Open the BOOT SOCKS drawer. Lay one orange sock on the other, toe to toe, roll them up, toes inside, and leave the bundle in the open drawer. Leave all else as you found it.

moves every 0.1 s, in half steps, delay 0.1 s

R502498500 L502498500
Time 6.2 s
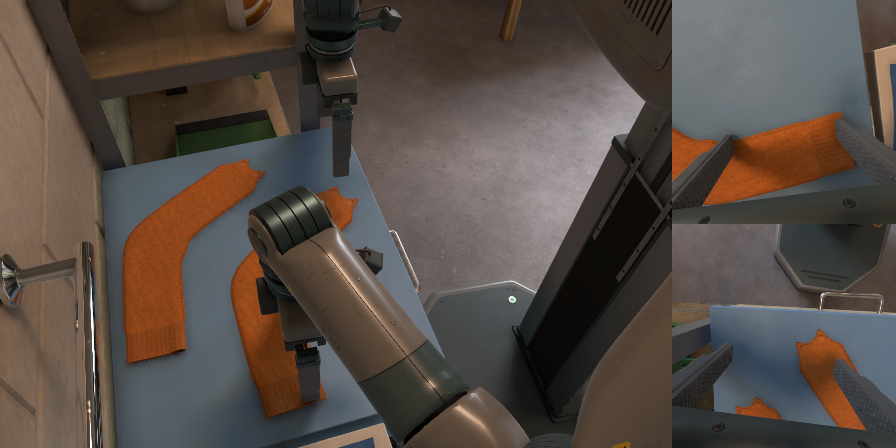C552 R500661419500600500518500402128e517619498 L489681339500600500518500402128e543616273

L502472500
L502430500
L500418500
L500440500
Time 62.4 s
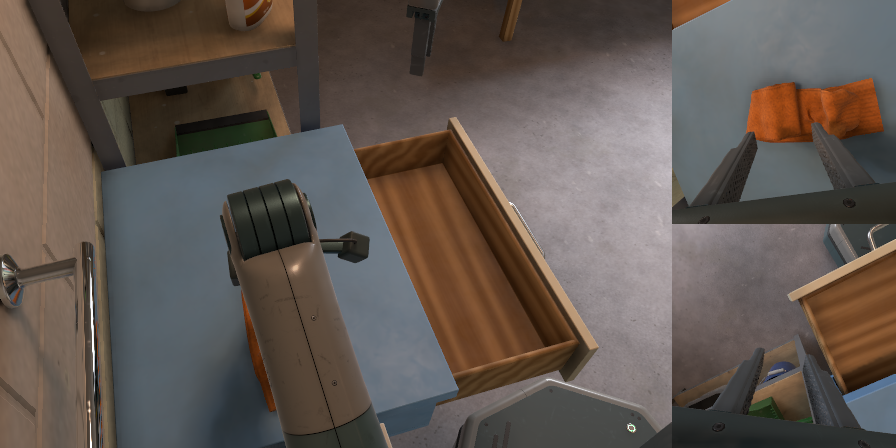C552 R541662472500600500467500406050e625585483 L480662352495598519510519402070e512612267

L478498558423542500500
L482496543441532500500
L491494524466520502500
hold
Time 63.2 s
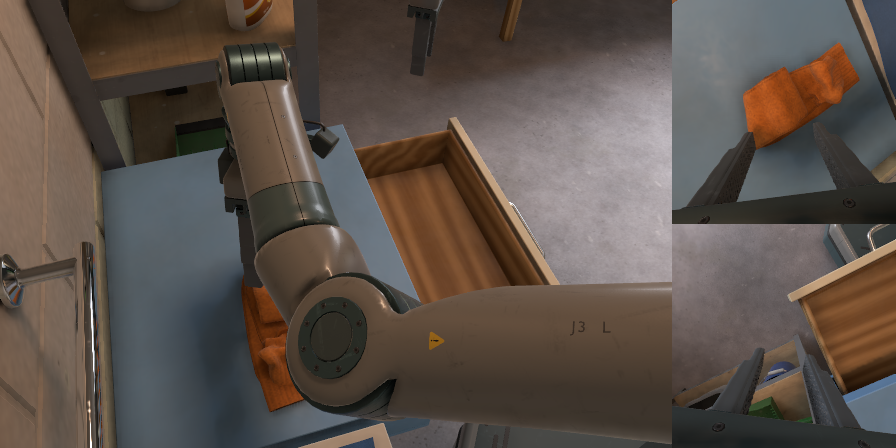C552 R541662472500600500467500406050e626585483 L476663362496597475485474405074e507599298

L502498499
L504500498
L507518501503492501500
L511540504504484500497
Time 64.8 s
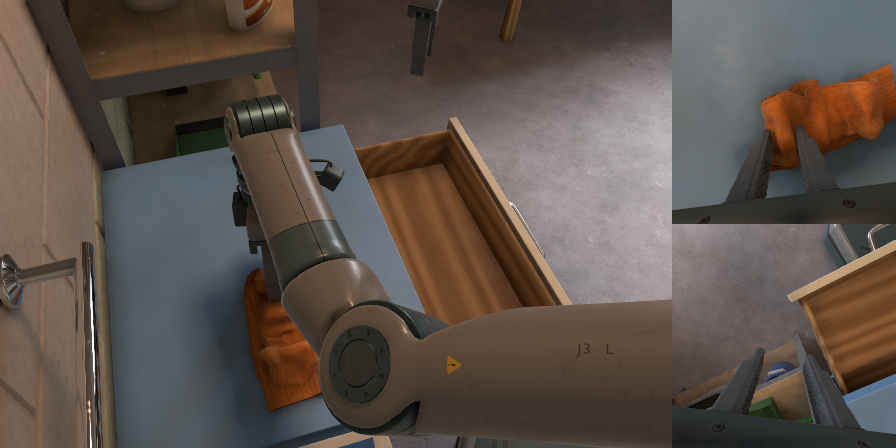C552 R541662472500600500467500406050e625585483 L479680362501598479505479402023e513609297

L501506493500500500490
L502506495500500500490
L502506495500500500493
L503506492499500498493
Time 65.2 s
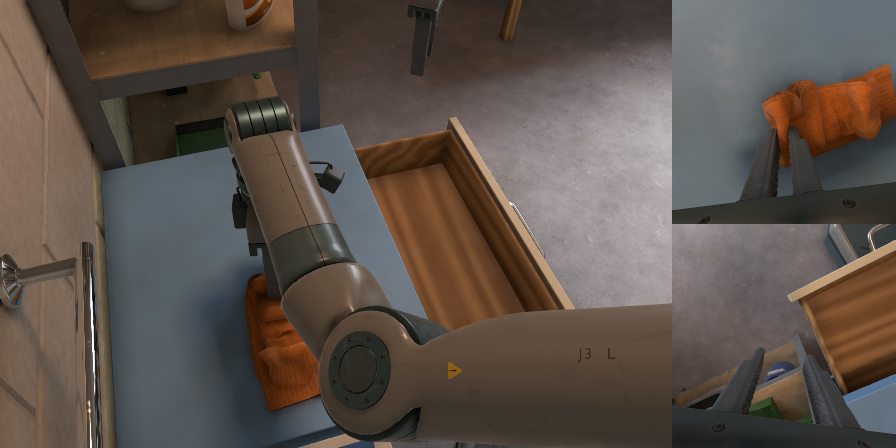C552 R541662472500600500467500406050e625585483 L479679361500598479505479402010e513609297

L503506492499500498495
L503504492502498499500e497496497
L501482487518494501500
L496454477538490502500
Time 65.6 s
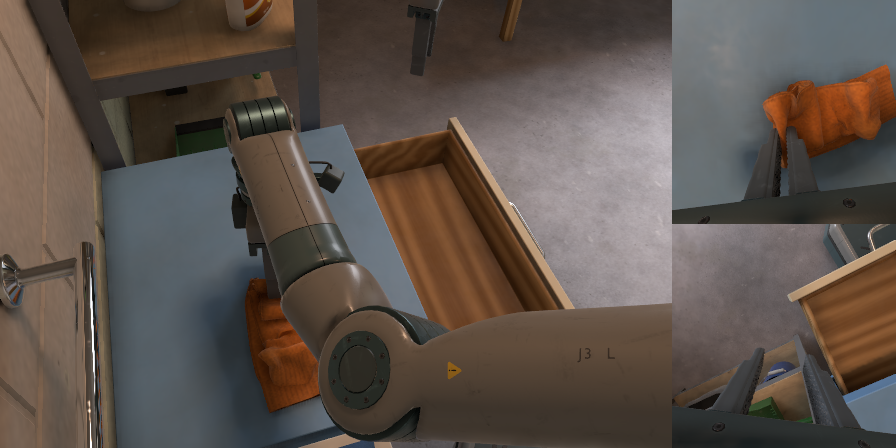C552 R541662472500600500467500406050e625585483 L479679361501598480506480402008e512609295

L495430465562484505500
L495414456578478507500
L499430450584478510500
L504460450583480513500
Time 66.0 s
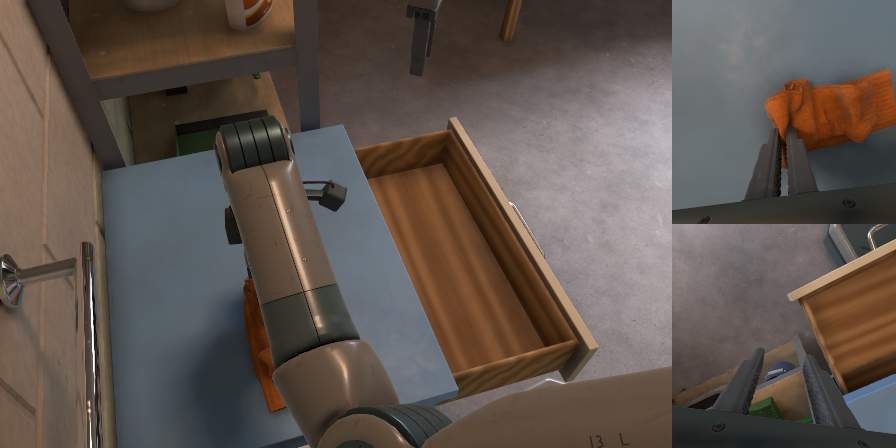C552 R541662472500600500467500406050e626585483 L479669356497599513515514402008e515616265

L508492450580482517500
L509510452577484516500
L508520455574486517500e628550346
L508526459573488520500e628540370
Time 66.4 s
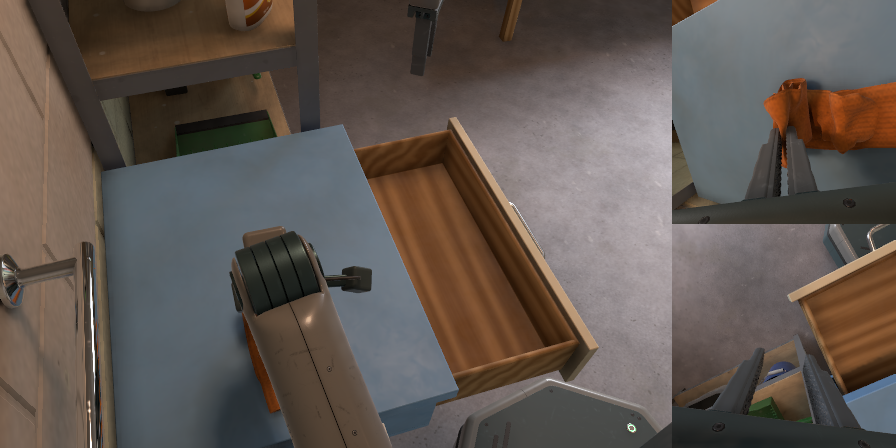C552 R541662472500600500467500406050e626585483 L480668349486583554521556420007e533626236

L508526465564490519500
L507524471554492517518
L504514479536492512500
L501504487521494508526
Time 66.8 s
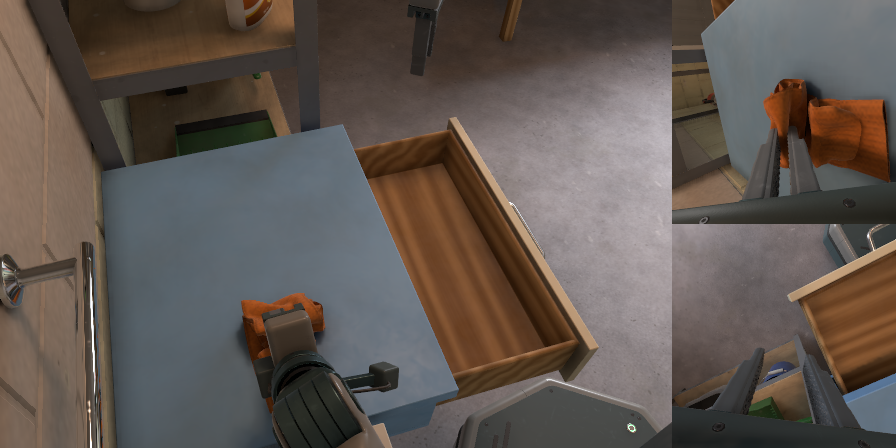C552 R541662472500600500467500406050e625585483 L481672344475558577518581444025e549630222

L500492496
L501484497
L507476486
L513468466
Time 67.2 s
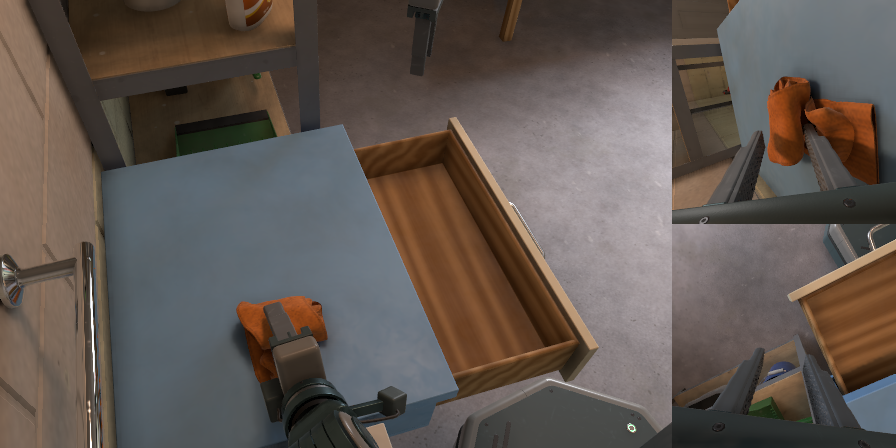C552 R541662472500600500467500406050e625585483 L481671343472553580517585450050e551630220

L517458451
L519452445500502500506
L516452462484502494500
L508458490461502487506
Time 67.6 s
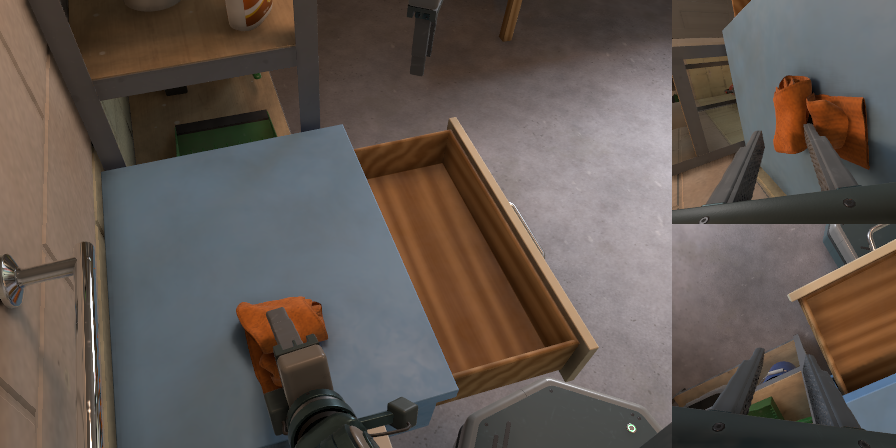C552 R541662472500600500467500406050e625585483 L484665335472553580517585449056e552625212

L498466514440500479500
L490476526425500475500
L487482530416498474504
L483490536410504477500
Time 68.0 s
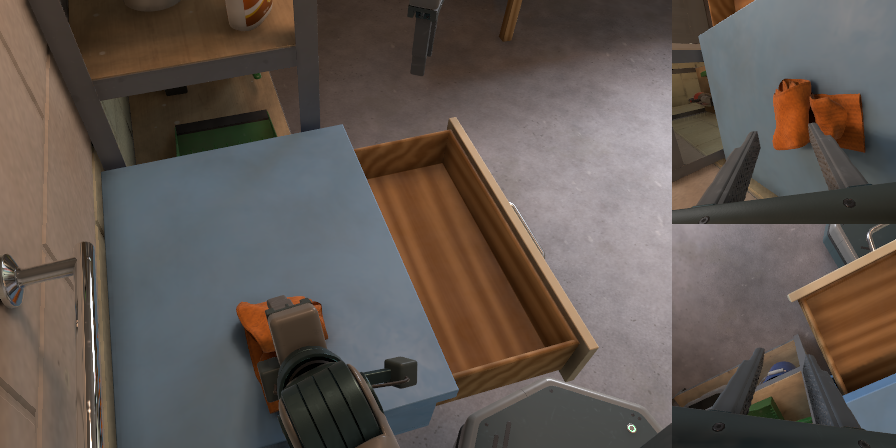C552 R541662472500600500467500406050e625585483 L484661337481579559525562426067e533622228

L480498544409510478504
L476504553409516479500
L472504559414518480504e392402737
L472502559422518483500e412384722
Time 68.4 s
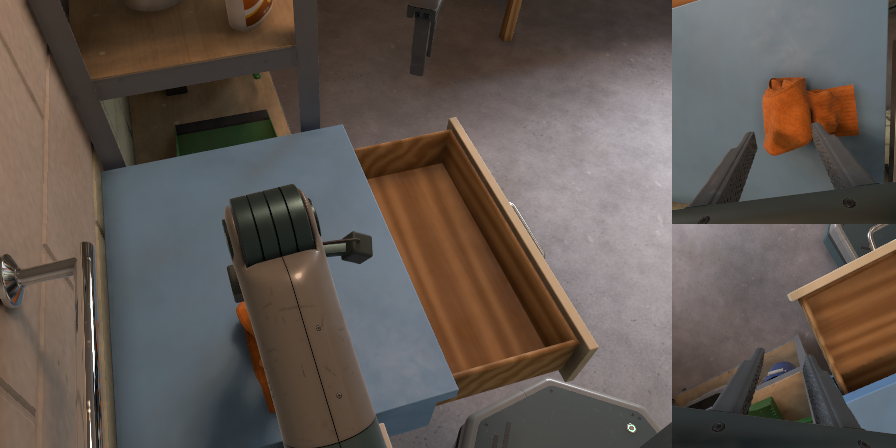C552 R541662472500600500467500406050e625585483 L480662345495599514526515405075e512612263

L473500552432516485500e436378702
L478498534449512490500e464404654
L485494516e485442592
L493494503489502500500
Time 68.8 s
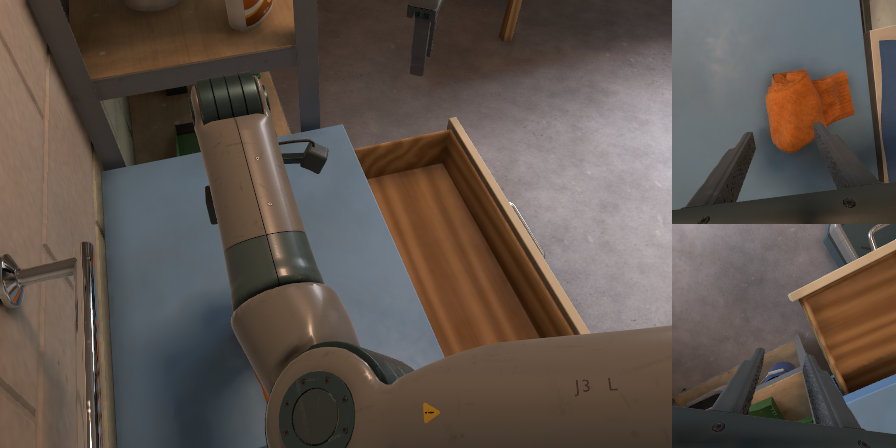C552 R541662473500600500467500406050e626585483 L475663354505597477517476404074e503596290

L498496496
hold
hold
L522524486500492500500e499504487
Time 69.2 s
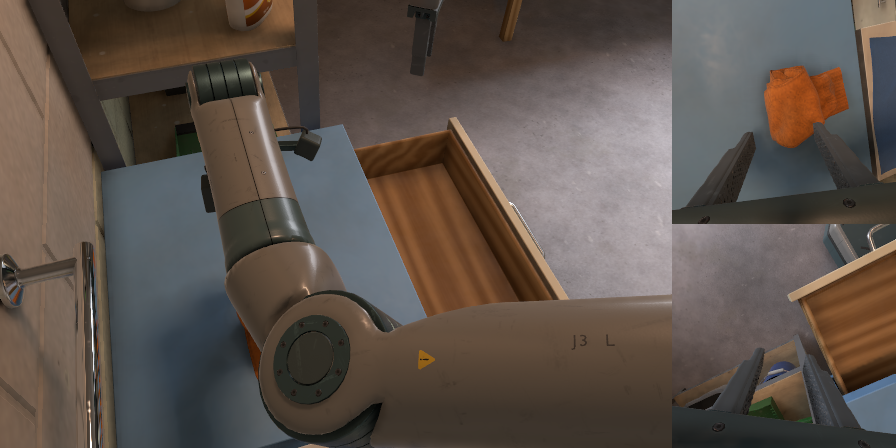C552 R541662472500600500467500406050e626585483 L475662353504597474517474405074e503595291

L539550474500484500500e503518472
L539570469e509528472
L524574476
L511564486
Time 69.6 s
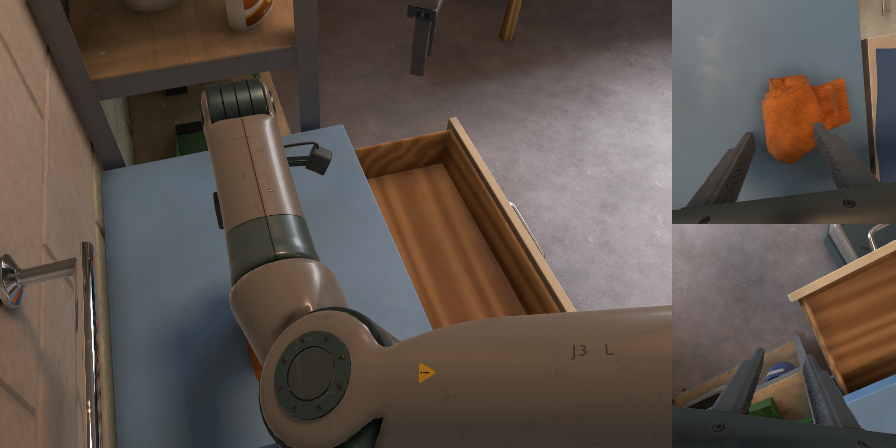C552 R541662472500600500467500406050e626585483 L480670351506596474523474406074e504599287

L505550491502498499480
L503532492
L503518488500500500465
L506510480
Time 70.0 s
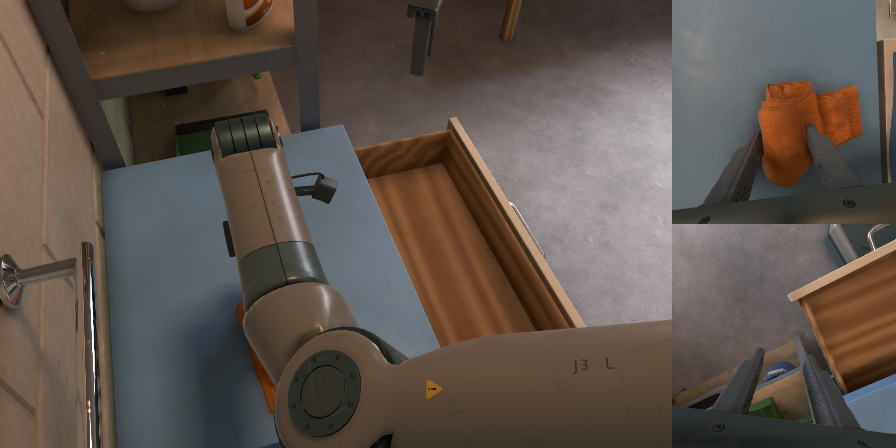C552 R541662472500600500467500406050e626585483 L480678349506597475524474406040e506602286

L508508474500500500490
L508508474500500500490
L505508478500500500490
L503508483500500500490
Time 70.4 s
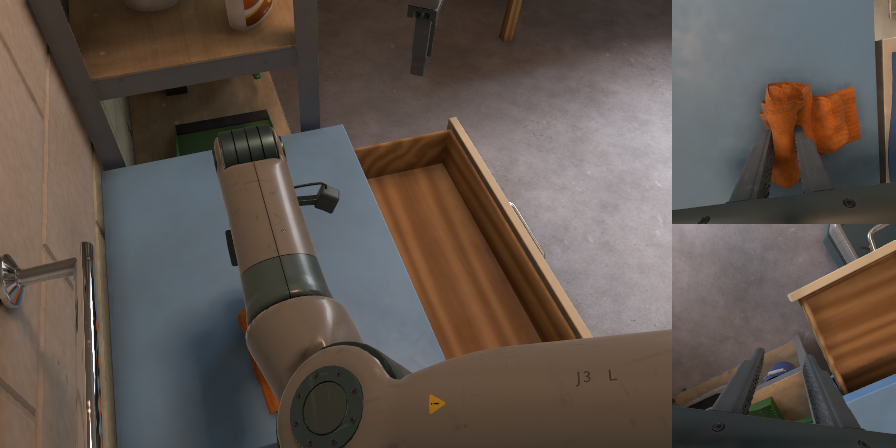C552 R541662472500600500467500406050e626585483 L481679346506597475524474406018e506602283

L502506490500500500491
L503506492500500500491
L503502492504500500493
L504480485520498504493
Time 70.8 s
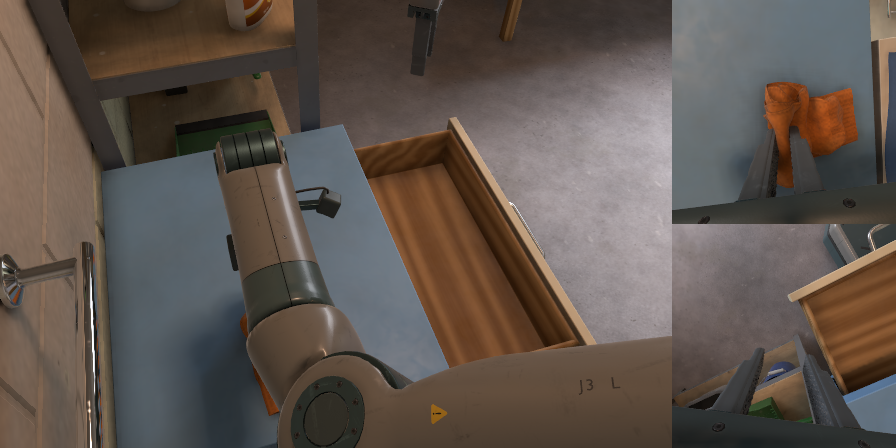C552 R541662472500600500467500406050e625585483 L481679345506597475523474406014e506603282

L504452474542496510493
L508430464562494516500e505502311
L511418456579494519500
L514432452584494521500
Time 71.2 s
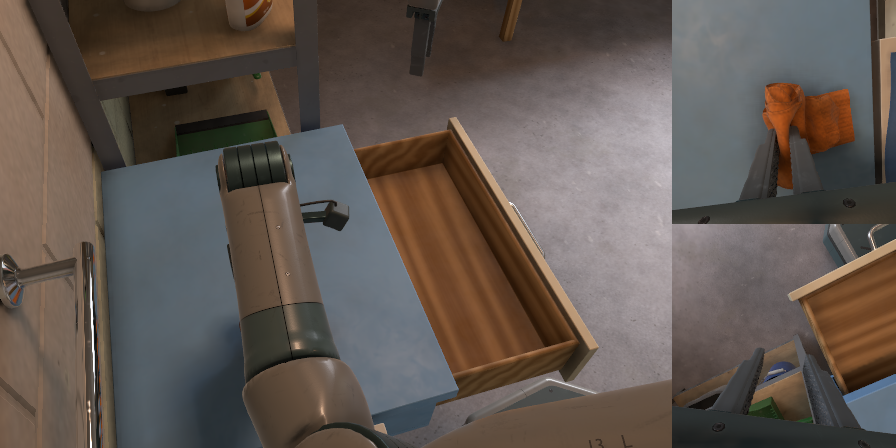C552 R541662472500600500467500406050e625585483 L482673342499600497526498404014e507604256

L515462451584494521500
L515490451582494522500
L514510454581496523500
L513518457577496524500
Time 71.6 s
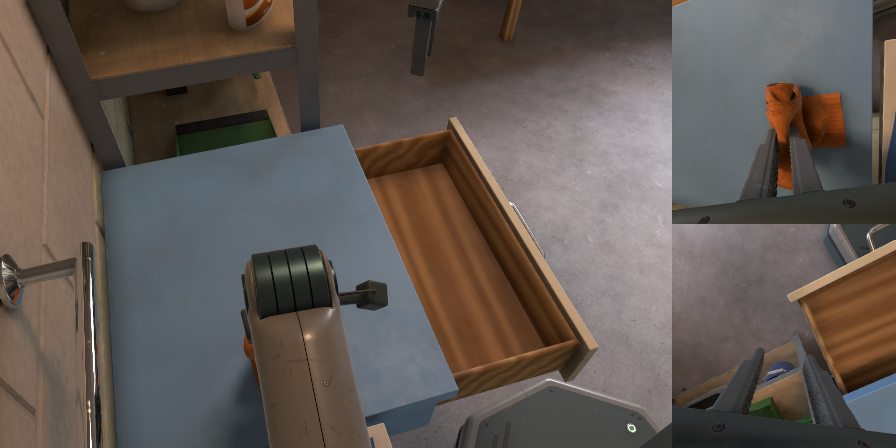C552 R541662472500600500467500406050e626585483 L484668334487590542527544414013e523607221

L513524461574498523500
L511524466567498522500
L507522473557498518512
L504514479540496515500
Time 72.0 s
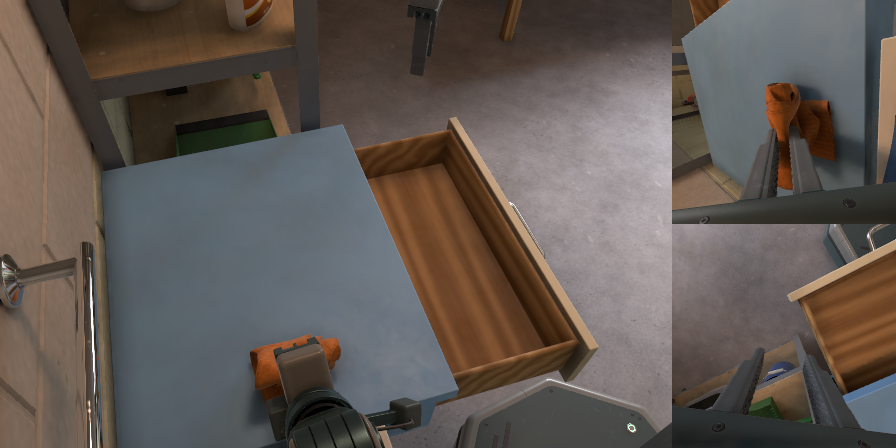C552 R541662472500600500467500406050e625585483 L487672329477564573520577439013e540608204

L501504487521496508529
L502492495
L501482497503500501500
L507474486
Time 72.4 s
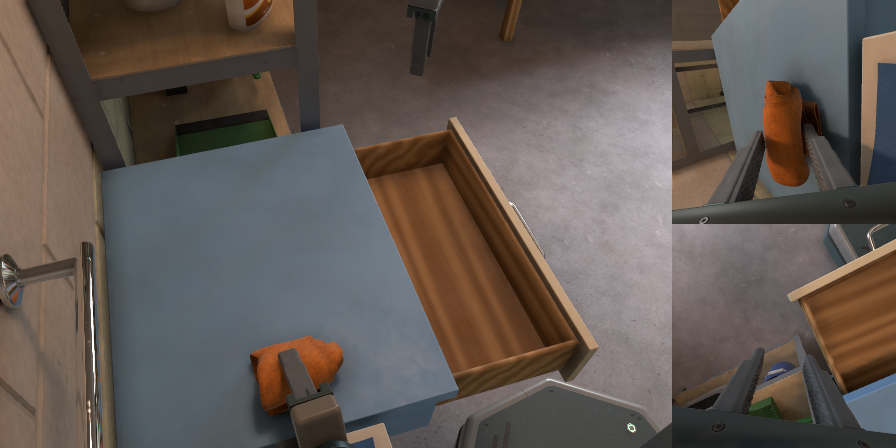C552 R541662472500600500467500406050e625585483 L487673327473553580517585450050e542608201

L512466468
L518458452
L521454444500500500519e506442451
L517454464487500495500e493452470
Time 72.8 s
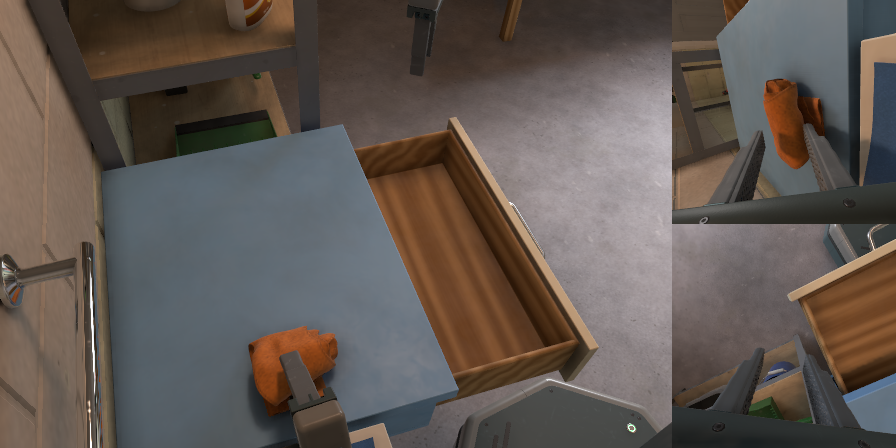C552 R541662472500600500467500406050e625585483 L488667321473553580517585450050e544601195

L508456490466500489500e468474506
L498462514448500482520
L492472521435500479500
L491480524431500479500
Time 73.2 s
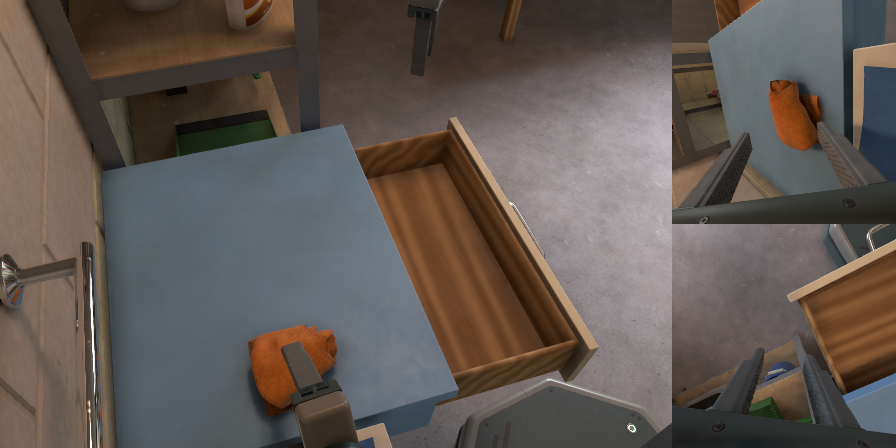C552 R541662472500600500467500406050e625585483 L490661320477569569522572435089e536599199

L491486524426500477518
L487500530419500475500
L482510539411500472519
L479516545408500471500
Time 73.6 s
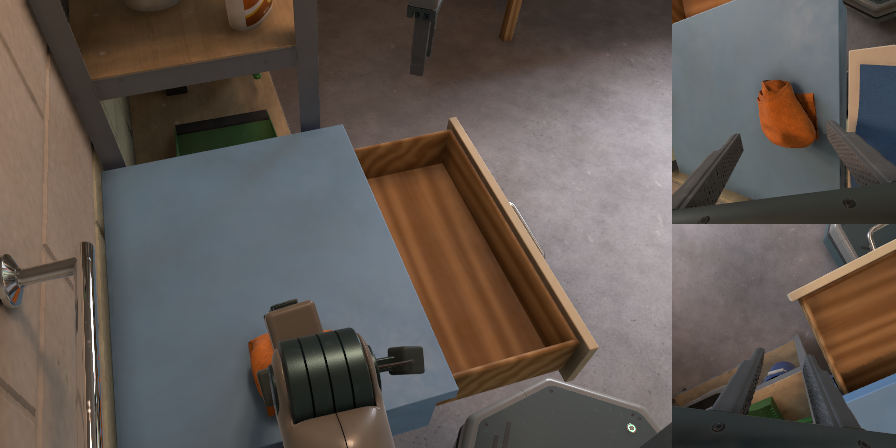C552 R541662472500600500467500406050e625585483 L487660324489593534531536412121e516601224

L477516546413502473500
L484508533436502481500
L493502519463502490500
L501498502485500496500
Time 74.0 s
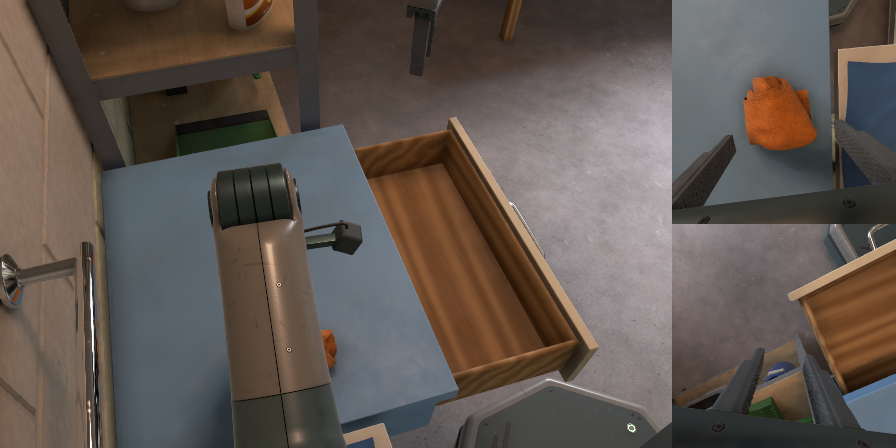C552 R541662473500600500467500406050e625585483 L483663331504599491532490406126e504599256

hold
hold
L500500500
L501508502
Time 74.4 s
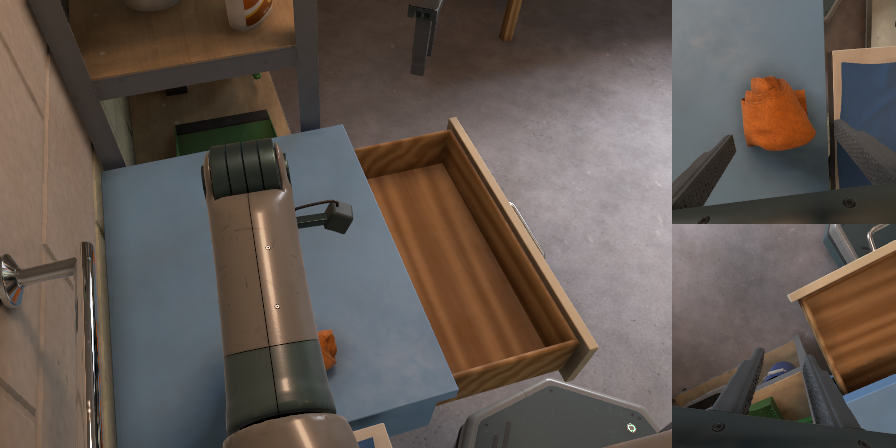C552 R542662472500600500467500406050e626585483 L483663331505599487532486406126e504599258

L505526502500502500500
L513548499500504500500
L517566499500506500500
L517572499500506500500e516526506
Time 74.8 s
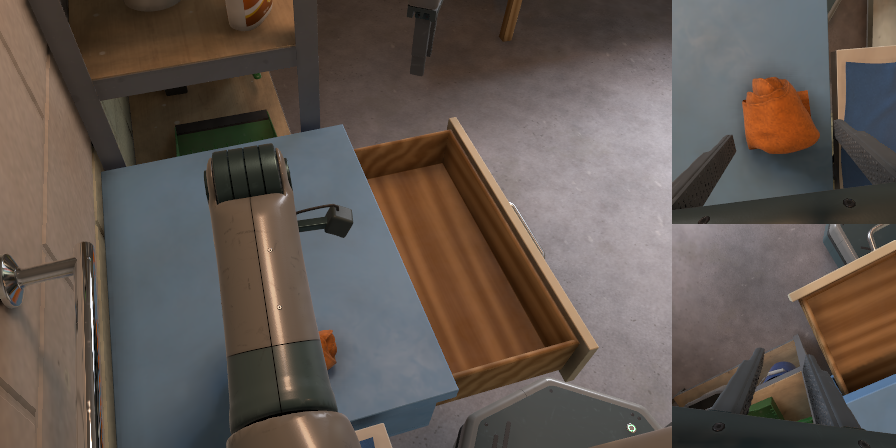C552 R541662472500600500467500406050e626585483 L484668331505599487531486406126e505602258

L513564501501506502500
L511548500501504502476
L506528499
L504514498503502501464
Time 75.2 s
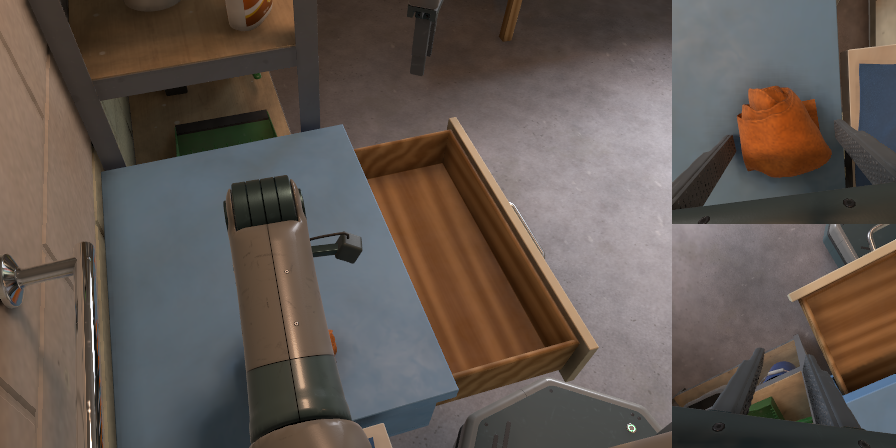C552 R541662472500600500467500406050e626585483 L486678332504599486528486405102e507605259

L503506497505500502500
L503504497507500501490
L501504497508500503490
L499506498508500503490
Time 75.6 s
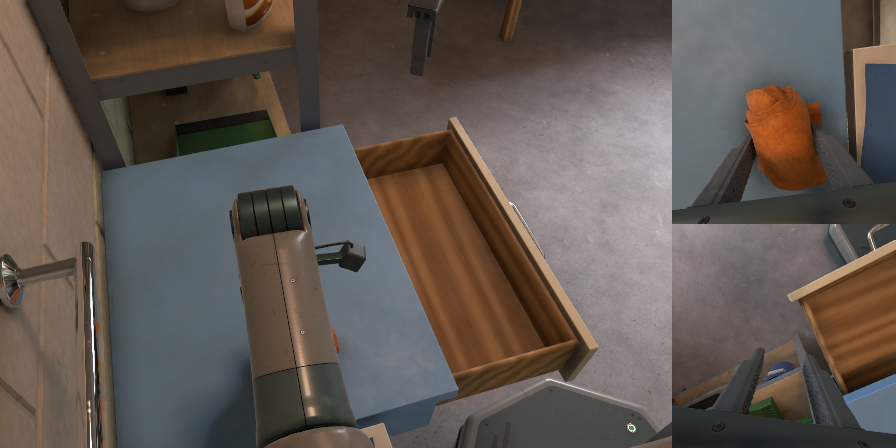C552 R541662472500600500467500406050e626585483 L486680332503599489528489405068e508606257

L501506497507500501490
L501504497507500501490
L502502499504500500490
L501500497503500501490
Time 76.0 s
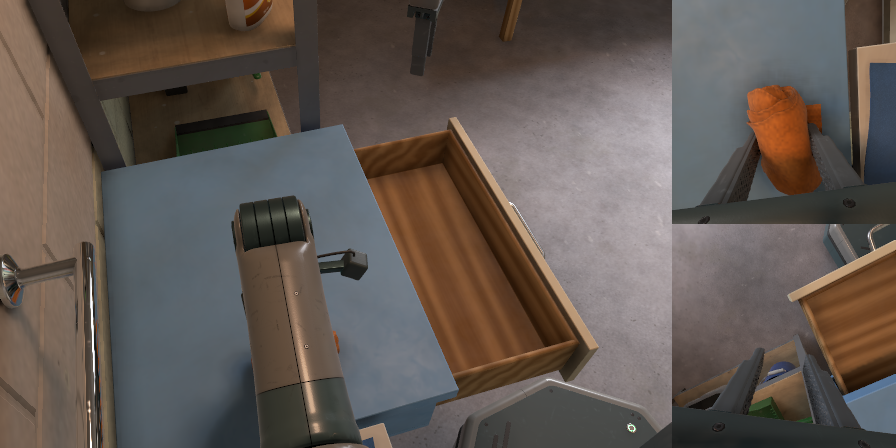C552 R541662472500600500467500406050e626585483 L486681332502600493528493404048e509606255

L501500497500500500490
L501500497500500500490
L502502499500500500490
hold
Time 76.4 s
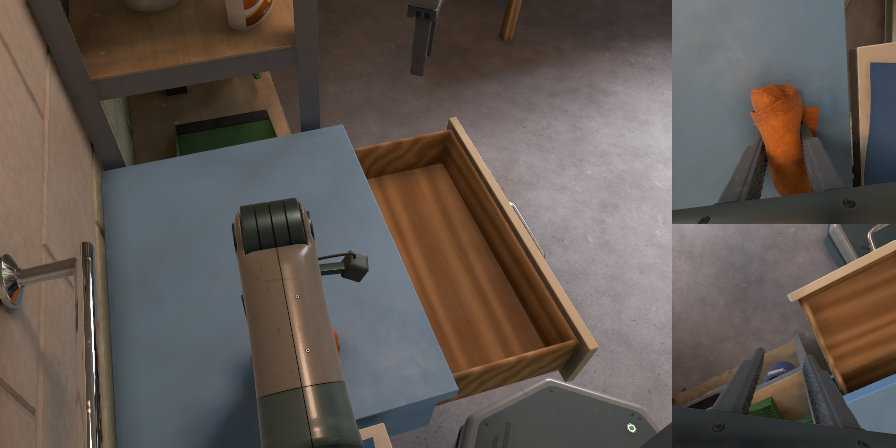C552 R541662472500600500467500406050e626585483 L486681332502600493528493404030e509606255

hold
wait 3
L508472503504500500500
L513442509507500501500
L519422518510500502500
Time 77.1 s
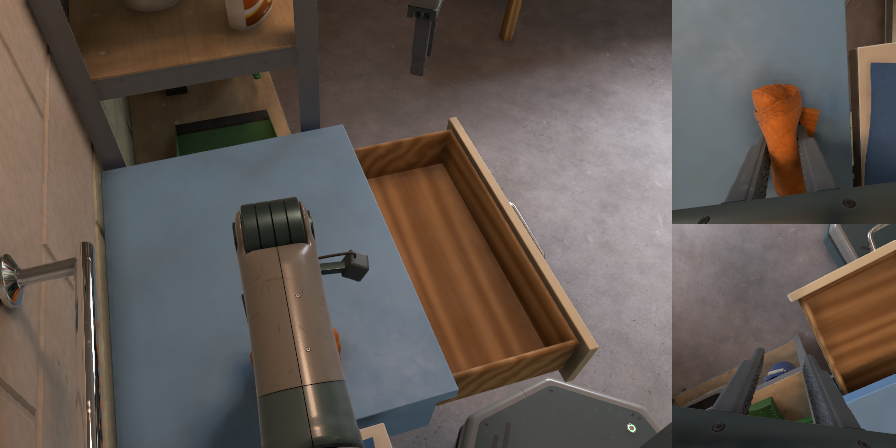C552 R541662472500600500467500406050e626585483 L487679332502600494528494404030e508606254

L526420523512500503500
L542438536512500503500
L561458552512500503500e499504518
L587474577514500502500e506518541
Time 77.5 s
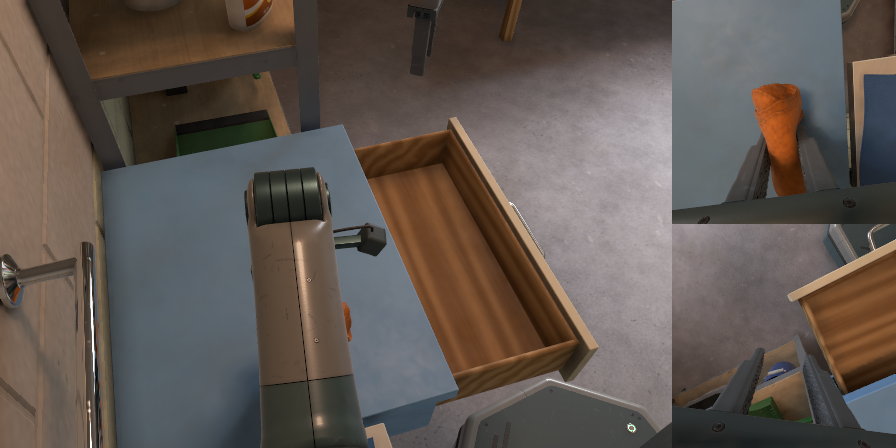C552 R541662472500600500467500406050e626585483 L491667337499600501528501404030e508604254

L608482594514500502500
L626486610515500504500
L634490613515500504500
L633492609515500504500
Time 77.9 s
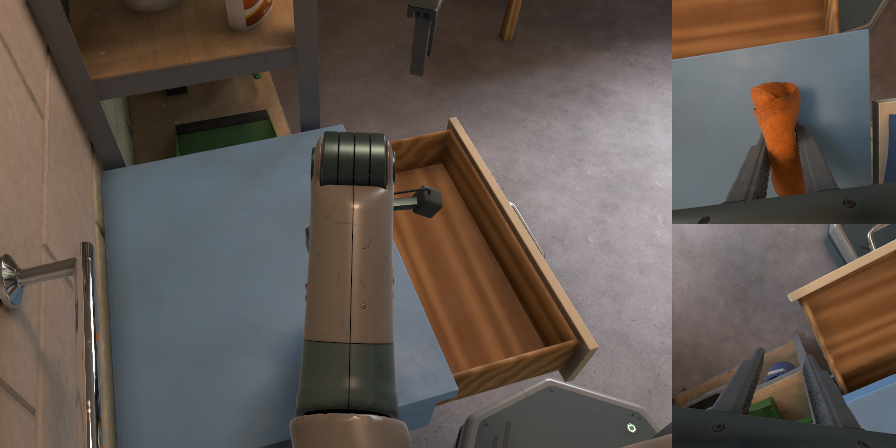C552 R541662472500600500467500406050e626585483 L509664353497600508528509404030e510610265

L623494602514500502500e532540595
L609504591512500503500e534536585
L595516580512500501500e536534576
L588532572512500501500e544538563
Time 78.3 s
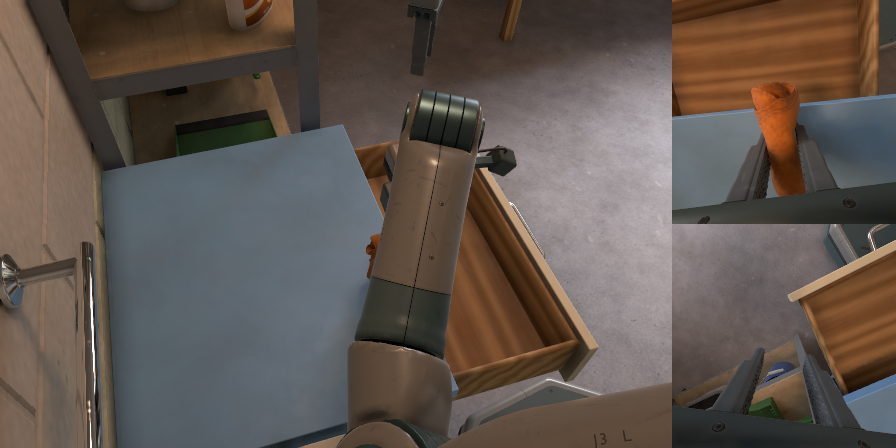C552 R541662472500600500467500406050e625585483 L528664371495599516528516405030e516617280

L581544569512500501500
L577556564511500504500
L570558558511500504500
L560554550508500503500
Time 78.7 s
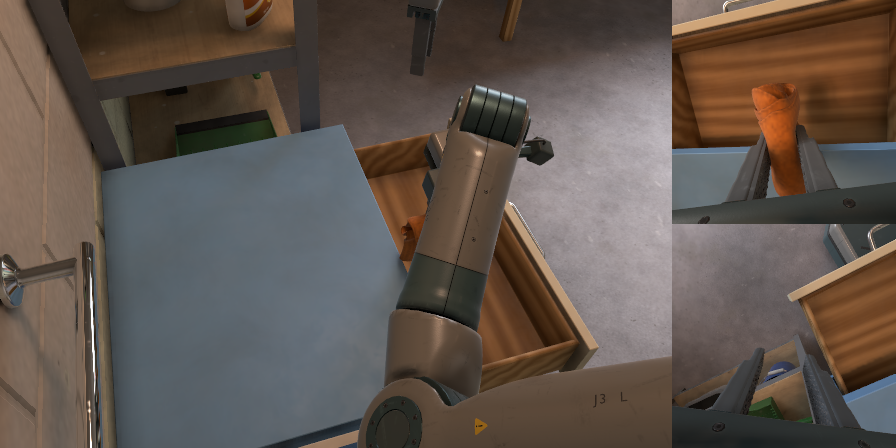C552 R541662472500600500467500406050e625585483 L541672382494598521527522406030e524624289

L550544539507500501500
L531528525
L518514510
hold
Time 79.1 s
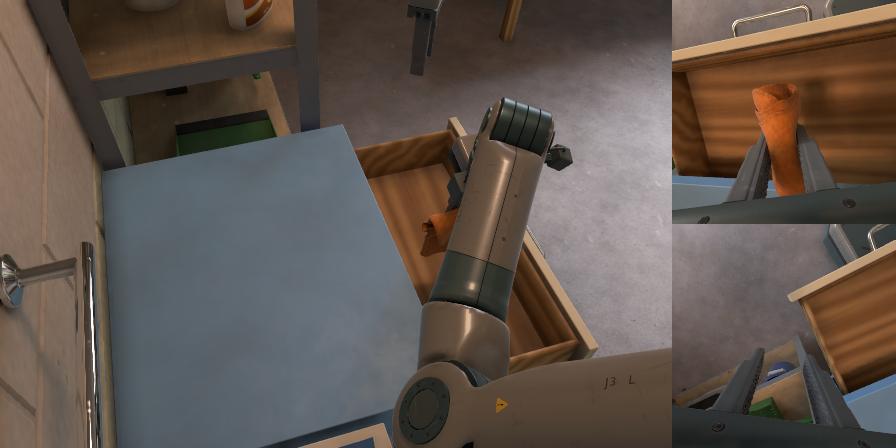C552 R541662472500600500467500406050e625585483 L549679389493597524527525407030e530628293

hold
hold
hold
hold
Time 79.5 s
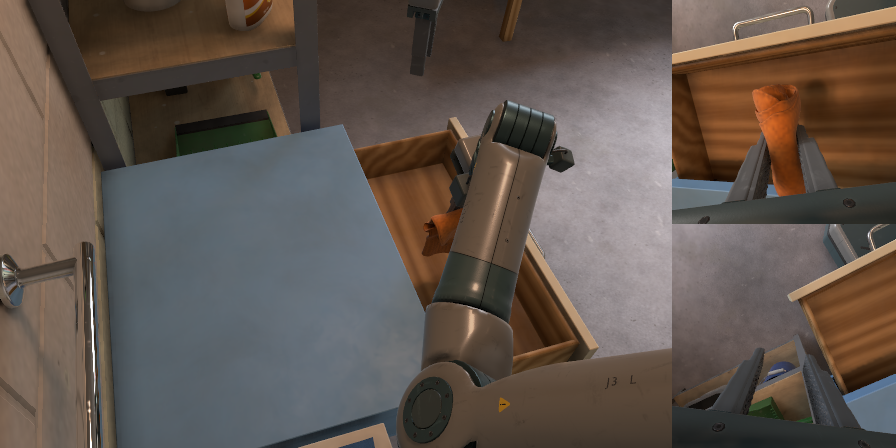C552 R541662472500600500467500406050e625585483 L549680389493597524527525407030e530628292

hold
hold
hold
hold
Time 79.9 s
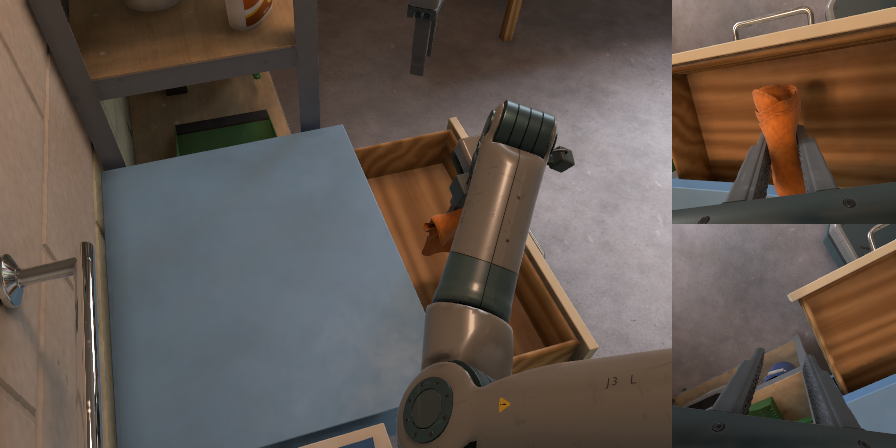C552 R541662472500600500467500406050e625585483 L549680389493597524527526407030e530628292

hold
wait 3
L499522498503500501500e499502494
L500548500505500502500
L499576503507500501500
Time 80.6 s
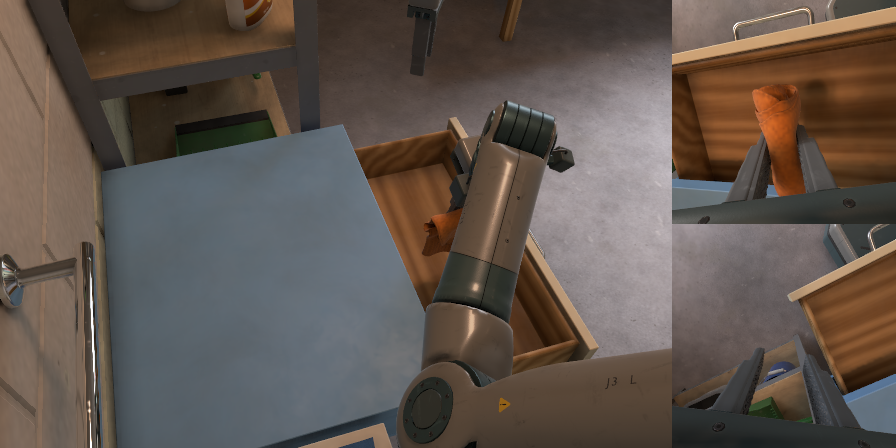C552 R541662472500600500467500406050e625585483 L549681389492597525527526407030e530629292

L498588505507500501500
L498588505507500501500e526522484
L498582505e522518490
L495568513505500502500
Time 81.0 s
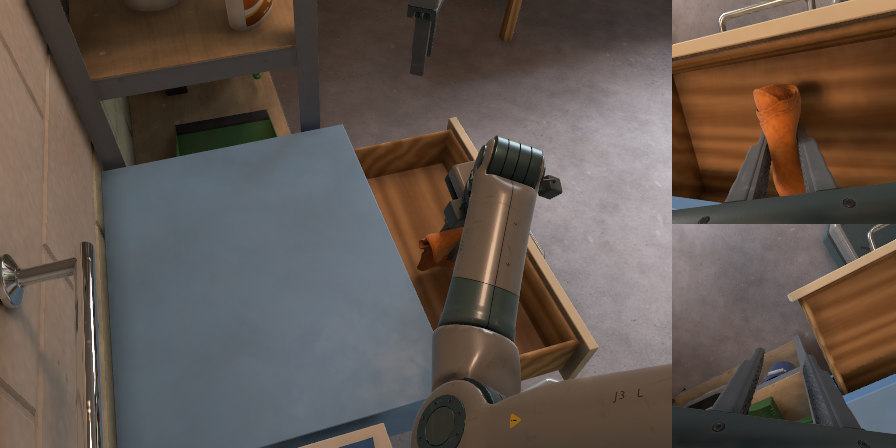C552 R541662472500600500467500406050e625585483 L549696391492596528527529408030e535633289

L496558520
L493548529
L490540535
L490532537
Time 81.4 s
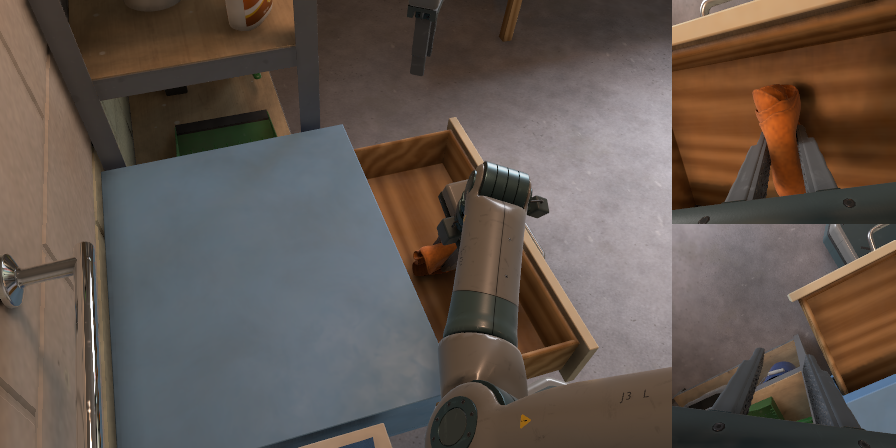C552 R541662472500600500467500406050e625585483 L548706394491595529527531409030e538634292

L491526533
L495516522
hold
hold
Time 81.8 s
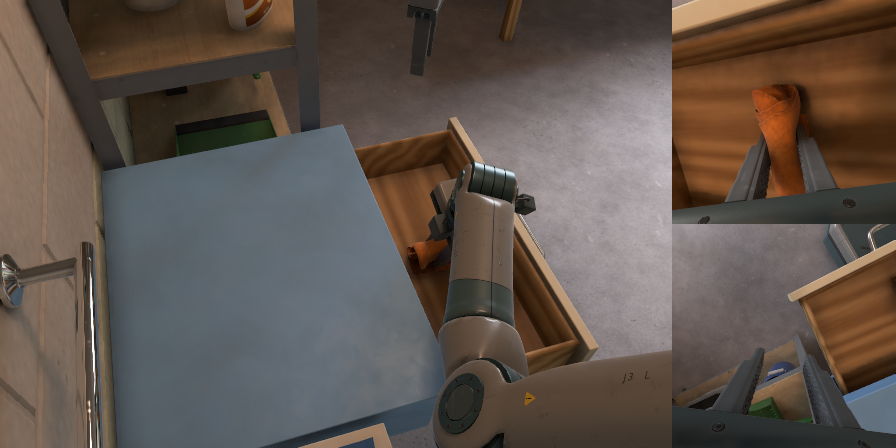C552 R541662472500600500467500406050e625585483 L546710400491595529527531409030e540634296

hold
hold
hold
hold
L501498497500500500526
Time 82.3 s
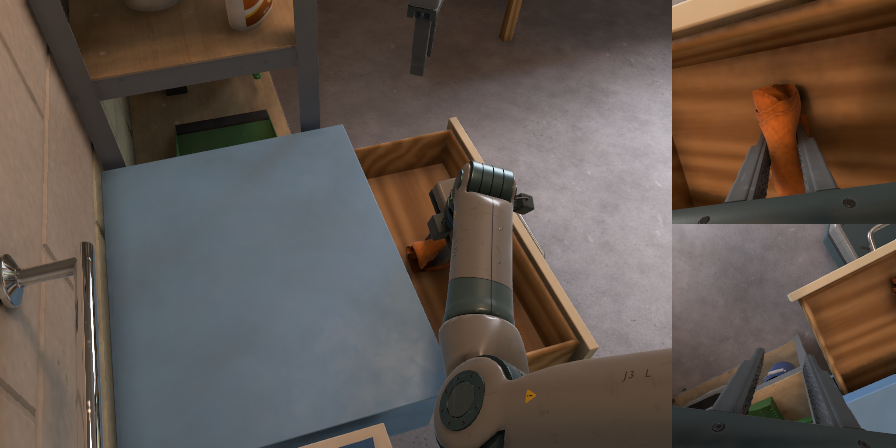C552 R541662472500600500467500406050e625585483 L546710400491595530527531409030e540634296

L501496497
L500498496500500500533
L500496496
L501500493500500500526
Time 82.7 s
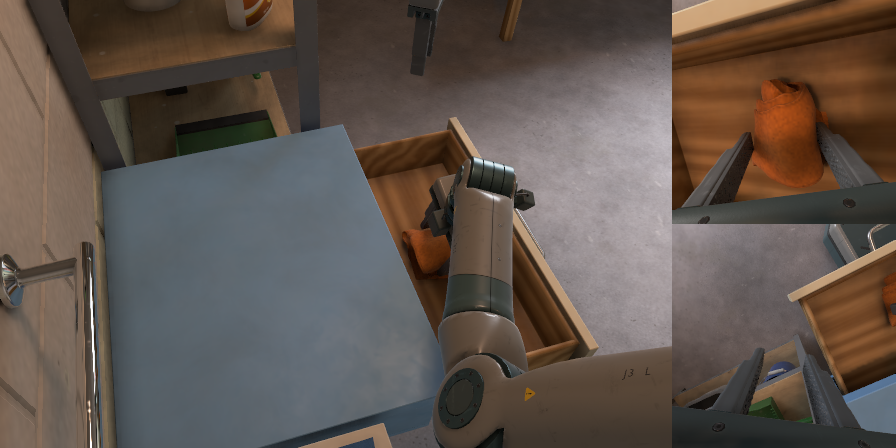C552 R541662472500600500467500406050e625585483 L546708400492595530527531409079e539634297

L502494495
L501492493500500500506e491496500
L501470488501500502500e484492494
L503446483501500502505e477488488
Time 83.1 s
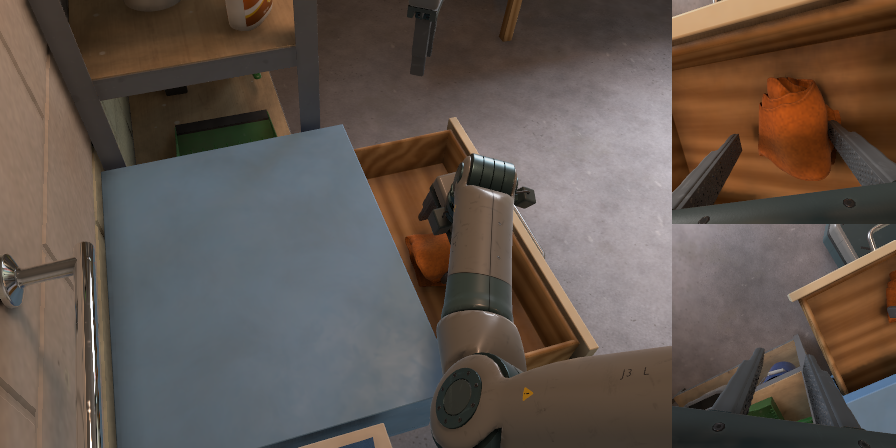C552 R541662472500600500467500406050e625585483 L546706400492595529527530409110e538633296

L508414474e472484482
L511394462e465480476
L515380447e462478469
L519372430e460478461
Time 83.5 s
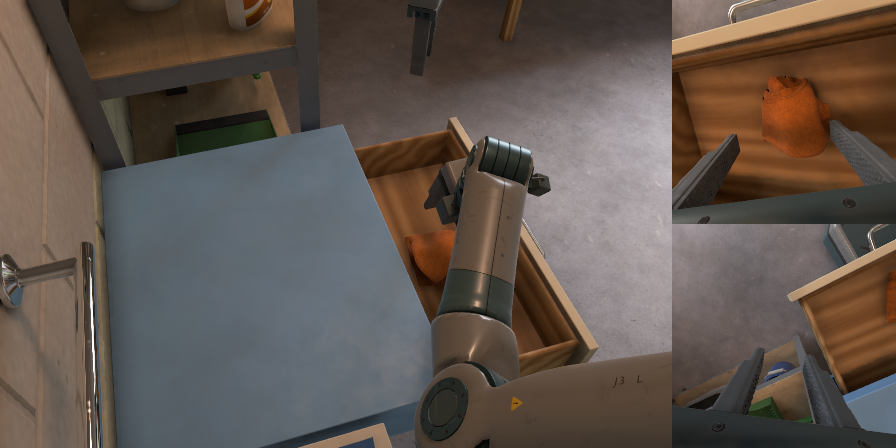C552 R541662472500600500467500406050e625585483 L548691395491595530526531409115e533631292

L525366410e462480454
L528366397e461478452
L529376399e466480458
L524396412e473482469
